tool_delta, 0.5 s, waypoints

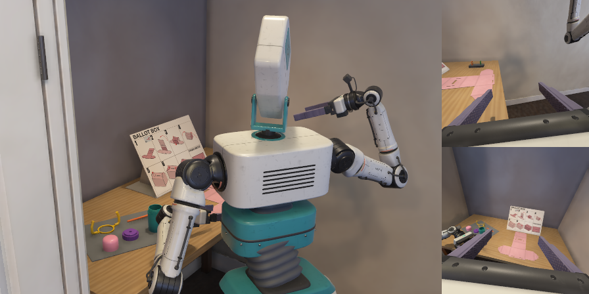R 317 463 1705, -83 37 41, 45 4 89, 128. L 24 810 1574, 73 25 64, 68 -17 -71, 128. Base. Camera 913, 1 33 94, 100 -2 0

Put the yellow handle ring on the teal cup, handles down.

R500500500500500500500 L500500500500500500500 B509502681
